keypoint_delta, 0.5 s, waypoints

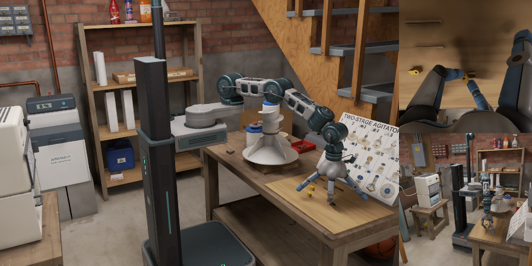R 486 679 1204, 0 100 0, -39 0 -92, 17, tips 0 -18 157, 121 0 140, 0 18 156, -121 0 140. Base. Camera 712, -1 31 95, 100 5 0

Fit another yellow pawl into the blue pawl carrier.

R500478501495501487506501513t500502500i489500508m500497499r511500508 B500500500
